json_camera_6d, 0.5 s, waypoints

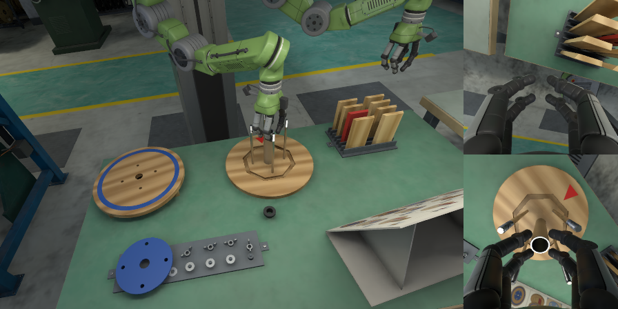R 117 -70 808, 8 72 69, 59 -59 55, 25, tips 19 -21 146, 18 21 146, -18 21 146, -18 -20 146. L 574 -308 911, 9 72 68, -92 32 -22, 17, tips 18 17 146, 18 -16 147, -18 -16 147, -18 16 147. Base. Camera 660, -9 -72 -68
{"right": {"position": [0.117, -0.070, 0.808], "rotation": [-0.801, -0.362, 0.478, 0.593, -0.590, 0.547], "gripper": 0.025, "thumb": [0.019, -0.021, 0.146], "index": [0.018, 0.021, 0.146], "middle": [-0.018, 0.021, 0.146], "ring": [-0.018, -0.020, 0.146]}, "left": {"position": [0.574, -0.308, 0.911], "rotation": [0.383, 0.609, -0.694, -0.919, 0.323, -0.224], "gripper": 0.017, "thumb": [0.018, 0.017, 0.146], "index": [0.018, -0.016, 0.147], "middle": [-0.018, -0.016, 0.147], "ring": [-0.018, 0.016, 0.147]}, "base": [0.000, 0.000, 0.000]}

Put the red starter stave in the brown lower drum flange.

{"right": {"position": [0.083, -0.112, 0.757], "rotation": [-0.790, -0.376, 0.484, 0.608, -0.583, 0.539], "gripper": 0.024, "thumb": [0.019, -0.020, 0.147], "index": [0.018, 0.020, 0.146], "middle": [-0.018, 0.020, 0.147], "ring": [-0.018, -0.021, 0.146]}, "left": {"position": [0.519, -0.260, 0.881], "rotation": [-0.208, 0.687, -0.697, -0.974, -0.082, 0.210], "gripper": 0.017, "thumb": [0.018, 0.017, 0.146], "index": [0.018, -0.016, 0.147], "middle": [-0.018, -0.016, 0.147], "ring": [-0.018, 0.016, 0.147]}, "base": [0.000, 0.000, 0.000]}
